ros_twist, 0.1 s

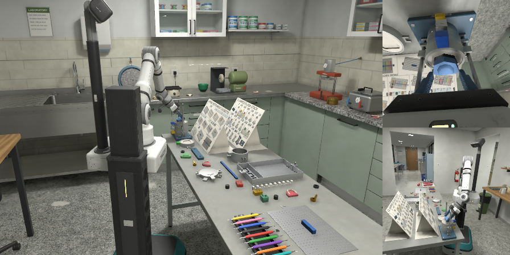R 651 -135 151, 26 -59 -77, 92 39 1, 64. Base. Camera -1371 -449 713, 95 11 -30, 12 -99 0

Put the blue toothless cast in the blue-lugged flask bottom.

twist: {linear: {x: 0.002, y: -0.004, z: -0.028}, angular: {x: 0.00, y: 0.00, z: 0.00}}
gripper: {position: 0.054}
cmd_vel: {linear: {x: 0.000, y: 0.000}, angular: {z: 0.00}}
